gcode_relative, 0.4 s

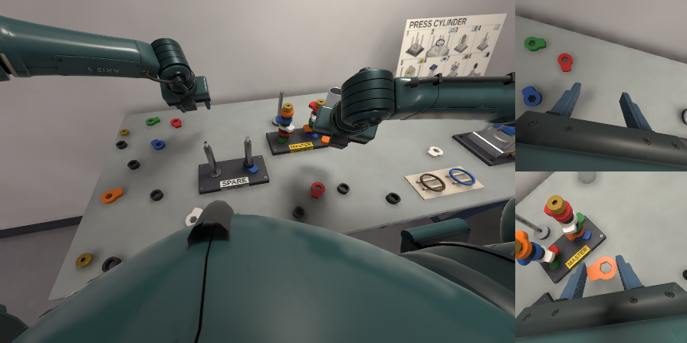R 394 -271 121, 49 -31 -82, -52 -85 1, 50. L 618 82 112, 58 1 -82, 3 -100 0, 67. Base. Head -11 53. Camera 102 -14 425, 58 -12 -80, -20 -98 0

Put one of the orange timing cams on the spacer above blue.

T1 G91 G1 X11.2 Y107.6 Z29.4 A0.2 B0.0 C9.8 S40.0
T2 G91 G1 X62.3 Y88.1 Z-26.9 A0.3 B0.0 C7.4 S67.0
